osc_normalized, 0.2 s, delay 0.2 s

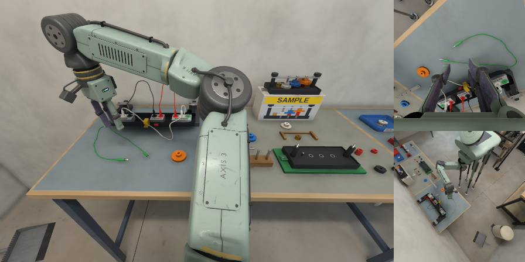R 663 264 150, 5 -6 -100, 55 84 -2, 40. Base. Head 0 38. Camera 243 0 442, 79 0 -61, 0 -100 0

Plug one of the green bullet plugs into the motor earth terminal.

[-0.049, 0.043, -0.141, 0.007, -0.019, -0.471, 0.34, 0.000, 0.000, 0.000, 0.000, 0.000]
